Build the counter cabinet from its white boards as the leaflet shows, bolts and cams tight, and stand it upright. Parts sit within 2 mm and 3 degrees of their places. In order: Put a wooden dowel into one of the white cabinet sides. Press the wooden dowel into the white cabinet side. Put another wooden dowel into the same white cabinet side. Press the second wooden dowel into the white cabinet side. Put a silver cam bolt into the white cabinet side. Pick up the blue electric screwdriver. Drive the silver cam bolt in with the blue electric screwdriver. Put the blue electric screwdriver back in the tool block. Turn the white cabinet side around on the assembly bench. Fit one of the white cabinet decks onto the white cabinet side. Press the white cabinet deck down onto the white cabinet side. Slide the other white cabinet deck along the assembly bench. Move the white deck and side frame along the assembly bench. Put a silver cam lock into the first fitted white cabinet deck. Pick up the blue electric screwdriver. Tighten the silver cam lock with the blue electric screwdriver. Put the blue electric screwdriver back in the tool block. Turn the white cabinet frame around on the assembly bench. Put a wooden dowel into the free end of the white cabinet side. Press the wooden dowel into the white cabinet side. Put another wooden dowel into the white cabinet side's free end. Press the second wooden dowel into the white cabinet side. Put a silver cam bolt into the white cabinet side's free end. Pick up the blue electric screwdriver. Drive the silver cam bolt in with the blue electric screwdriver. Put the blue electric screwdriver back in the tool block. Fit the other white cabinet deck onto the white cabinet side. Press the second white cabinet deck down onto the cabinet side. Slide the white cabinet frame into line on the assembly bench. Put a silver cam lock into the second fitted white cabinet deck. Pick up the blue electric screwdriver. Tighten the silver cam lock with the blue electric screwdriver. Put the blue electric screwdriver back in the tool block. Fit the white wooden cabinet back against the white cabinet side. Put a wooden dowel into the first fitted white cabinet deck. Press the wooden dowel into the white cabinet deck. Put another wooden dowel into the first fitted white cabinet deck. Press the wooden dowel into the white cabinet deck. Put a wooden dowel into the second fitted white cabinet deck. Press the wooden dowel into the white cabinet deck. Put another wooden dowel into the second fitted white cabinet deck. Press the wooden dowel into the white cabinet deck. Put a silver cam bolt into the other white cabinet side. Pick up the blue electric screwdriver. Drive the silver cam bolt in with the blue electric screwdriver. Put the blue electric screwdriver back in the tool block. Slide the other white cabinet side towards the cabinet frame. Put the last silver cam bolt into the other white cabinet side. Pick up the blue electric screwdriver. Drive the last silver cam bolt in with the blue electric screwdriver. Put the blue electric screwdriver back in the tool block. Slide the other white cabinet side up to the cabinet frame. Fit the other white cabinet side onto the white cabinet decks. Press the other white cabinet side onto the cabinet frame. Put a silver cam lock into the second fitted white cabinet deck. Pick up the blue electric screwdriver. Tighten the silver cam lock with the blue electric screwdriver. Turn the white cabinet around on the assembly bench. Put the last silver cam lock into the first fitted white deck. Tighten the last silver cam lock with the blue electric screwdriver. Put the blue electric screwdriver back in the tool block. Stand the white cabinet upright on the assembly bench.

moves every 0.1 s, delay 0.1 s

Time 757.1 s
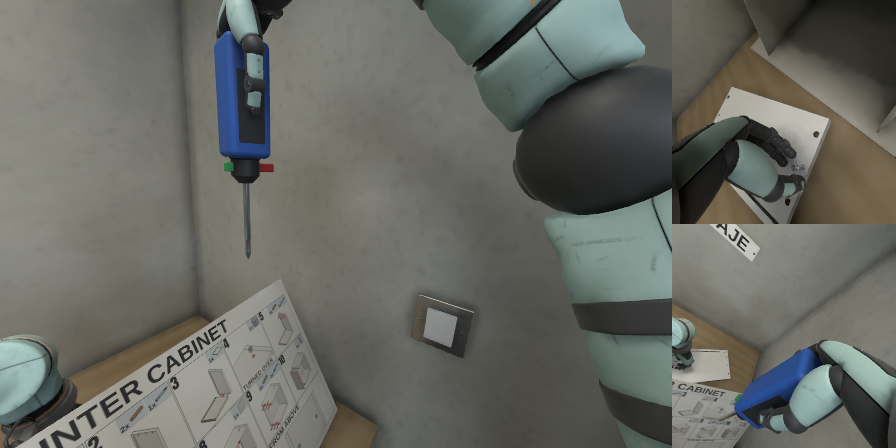C515 R475485325500600500440500580037t511514604i518563605m504563606e544491297 L416614321485594469460465415020t513477605i520444606m505444605e387552247 E472507

L495504487500501500500
L492500483500501500500
L492498481500501500500e491495485
L492498480500502500500
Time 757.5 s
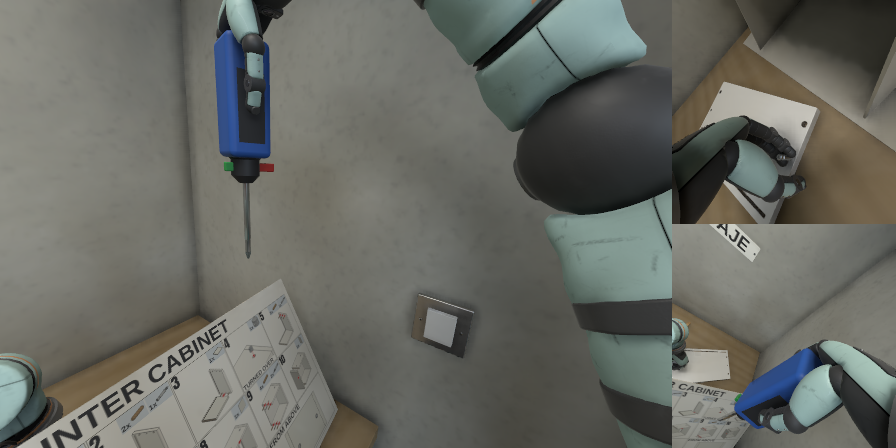C515 R475485325500600500440500580037t511514604i518563605m504563606e544491297 L413616316485594469458466416021t513477605i521443606m505444605e383551242 E472507

L492498480i499501499
L493498480500501500500
L493498480500501500500
L493498480499502500500
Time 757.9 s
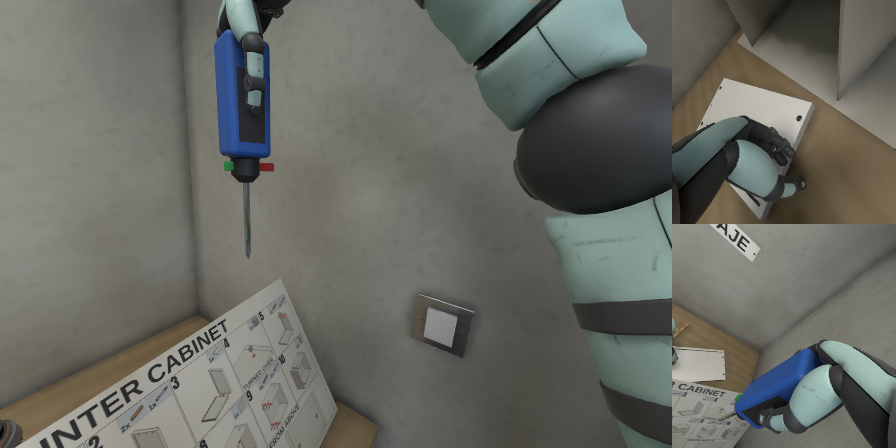C515 R475485325500600500440500580037t511514604i518563605m504563606e544491297 L409616308484594470456466417021t513477605i520444605m505443605e379550234 E472507

L493498480499502500500
L493498480500502500500m501502500
L494498480500502500500
L494498480500502500500i499500501
